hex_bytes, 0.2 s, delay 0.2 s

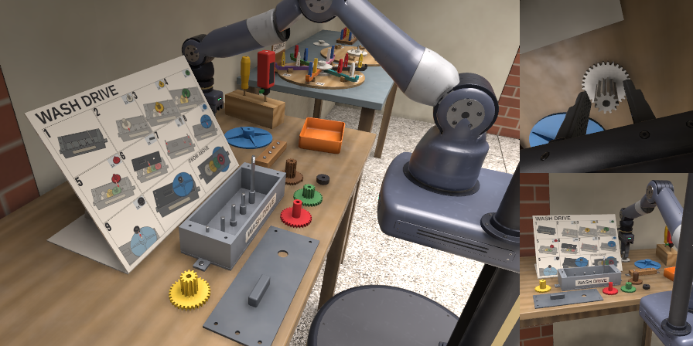R -141 453 979, 0 100 0, -92 0 40, 44. Base. Camera 493, 2 51 86, 100 -4 0

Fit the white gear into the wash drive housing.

800800800800800800FFE800800800
